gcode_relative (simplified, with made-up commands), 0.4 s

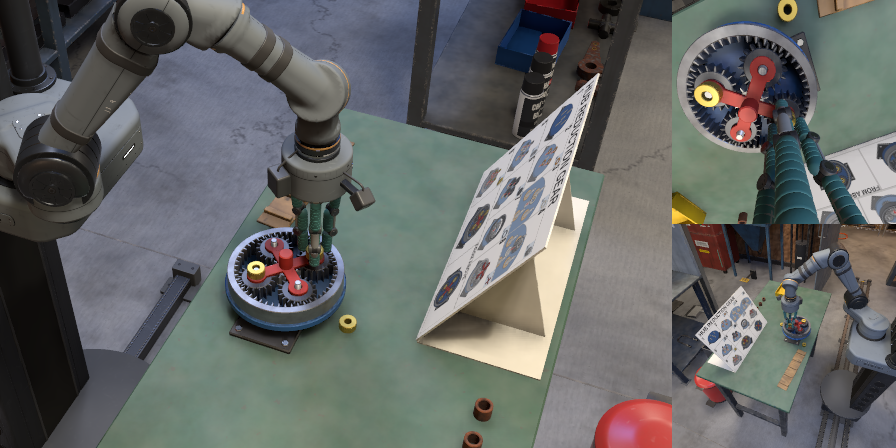R 509 43 92, 0 0 -100, -34 94 0, 26. Base. Camera 858 -919 1135, -22 68 -70, 94 34 3

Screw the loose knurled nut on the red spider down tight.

G91 G1 X-0.1 Y0.4 Z0.1 A0.0 B0.1 C31.3 S40.6
